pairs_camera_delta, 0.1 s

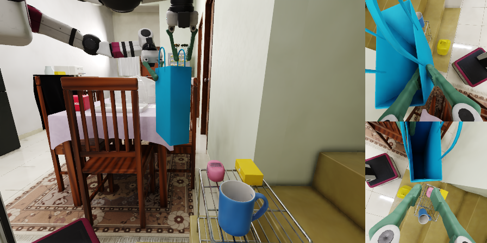R -1 -214 543, 1 81 59, 99 -9 11, 22. L -103 -187 700, 30 91 -28, -89 16 -43, 2. Camera 663, 1 -97 -26

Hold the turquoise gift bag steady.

R: position x=+25 y=+7 z=-20 rotation rx=-2.5 ry=+8.0 rz=+3.1 | L: position x=+1 y=+9 z=+3 rotation rx=+0.4 ry=+0.1 rz=-0.6 grip=-2
